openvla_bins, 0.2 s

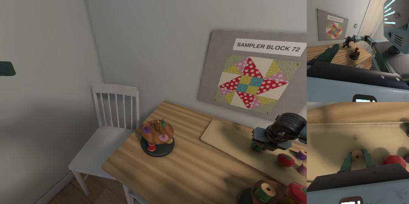R 490 204 606, 16 59 79, 90 25 -37, 33. L -217 -24 144, 98 -3 18, 17 44 -88, 110. Base. Camera 1337, 0 -83 -55

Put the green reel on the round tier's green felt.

128 128 128 128 128 128 59 128 128 128 128 128 128 255 128 128 128
